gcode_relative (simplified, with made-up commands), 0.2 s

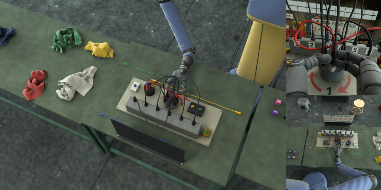R 712 -403 956, 99 9 -5, 9 -99 5, 7, tips 0 -15 157, 15 14 160, -15 14 160. Base. Camera 1499 11 2623, -36 -31 -88, -50 86 -9

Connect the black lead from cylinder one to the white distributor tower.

G91 G1 X0.0 Y0.0 Z0.0 A0.0 B0.0 C0.0 S11.2
M100 (thumb) 0.0 -10.1 4.8
M100 (index) 0.0 10.2 3.8
M100 (middle) 0.0 9.7 3.3
